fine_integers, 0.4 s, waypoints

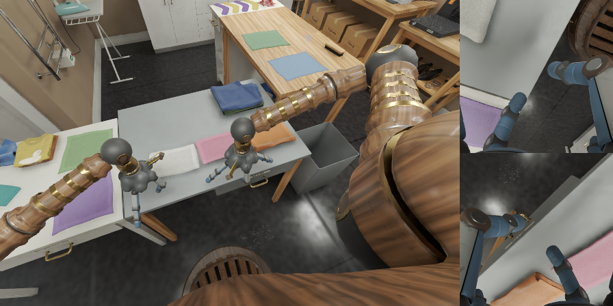R 460 -206 927, -1 -1 -100, 100 -1 -1, 51, tips 0 -35 179, 146 0 157, 0 35 179, -146 0 157. L 513 185 927, 0 1 -100, -35 -94 -1, 50, tips 0 35 179, 143 0 160, 0 -35 179, -146 0 157. Base. Head -20 56. Camera 100 -26 1674, 52 -19 -83, -34 -94 0
46015,-20621,92737,22328,22055,-243,5068,0,-3525,17929,14619,-22,15729,-1,3504,17870,-14617,2,15746,51290,18517,92737,-30797,5481,68,5012,0,3489,17891,14304,-34,16024,4,-3484,17890,-14611,3,15736,0,0,0,-3482,9772

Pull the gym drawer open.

46117,-20648,92680,22320,22052,-278,5072,0,-3515,17925,14557,-25,15731,-35,3533,17863,-14621,2,15766,51393,18487,92698,-30817,5481,86,5008,0,3526,17931,14706,-35,15626,-36,-3483,17922,-14618,2,15728,-4339,-2178,-28,-3458,9772
